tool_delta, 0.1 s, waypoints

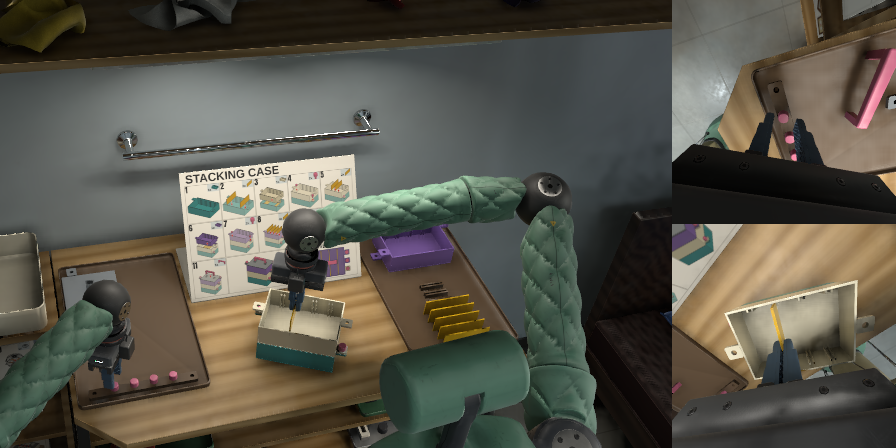R 64 1326 1322, 0 100 0, 99 0 -15, 2. L -294 1399 1151, 0 100 0, 16 0 99, 28. Camera 1455, 7 64 77, 99 -11 0

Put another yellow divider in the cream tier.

R500499502500500501498 L499500500
